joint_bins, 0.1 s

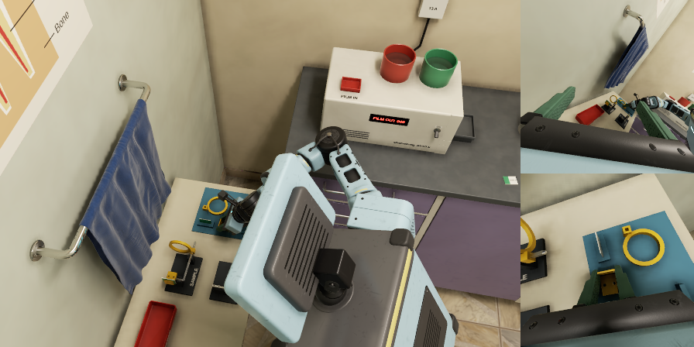R joints 104 59 -93 120 -139 63 68, 544 -254 22, 58 6 -81, 11 -99 0, 27. L joints 33 50 48 113 -61 78 -15, 422 435 338, 65 -76 -7, -71 -64 29, 110. Torso joints 361. Base. Camera 114 406 1426, 23 -52 -82, -93 -37 -2

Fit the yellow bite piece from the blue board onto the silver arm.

131 130 129 130 134 126 119 1 128 128 128 128 128 128 128 255 128 128 128 128
